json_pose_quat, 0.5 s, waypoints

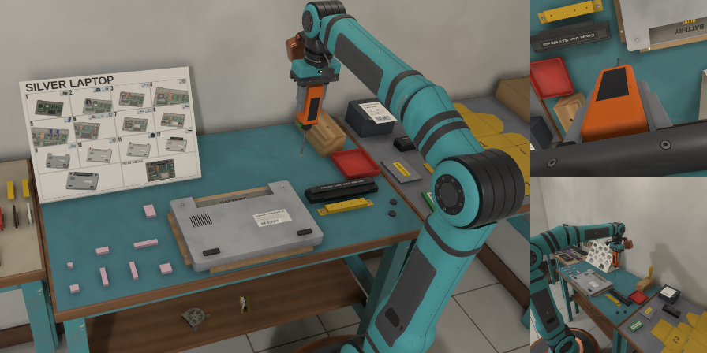R 540 -46 267, -1 1 -100, 10 100 0, 42. Camera -431 733 994, 65 -45 -62, -50 -86 11
{"arm": {"position": [0.540, -0.046, 0.267], "rotation": [0.006, -0.048, -0.999, -0.003], "gripper": 0.042}}

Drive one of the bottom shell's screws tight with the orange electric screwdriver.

{"arm": {"position": [0.501, 0.108, 0.268], "rotation": [0.003, -0.049, -0.999, -0.005], "gripper": 0.025}}
